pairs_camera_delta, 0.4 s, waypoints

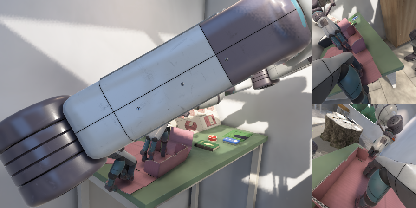R 2 231 1055, -3 98 21, -58 16 -80, 80, tips 22 7 153, 30 109 154, 6 106 154. L -124 299 866, -13 99 7, -58 -2 -82, 8, tips 24 -23 135, 30 -52 80, 8 -50 80. Base. Camera 1267, 3 -98 -21

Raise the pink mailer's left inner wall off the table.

R: position x=+2 y=+17 z=+6 rotation rx=+1.8 ry=+0.4 rz=-1.2 grip=+2 thumb thumb_x=-1 thumb_y=+0 thumb_z=+0 index index_x=+0 index_y=+1 index_z=+0 middle middle_x=+0 middle_y=+4 middle_z=+1 | L: position x=+5 y=-22 z=+4 rotation rx=-0.1 ry=+0.1 rz=-0.1 grip=-8 thumb thumb_x=+0 thumb_y=-4 thumb_z=-3 index index_x=+0 index_y=+0 index_z=+0 middle middle_x=+0 middle_y=+0 middle_z=+0
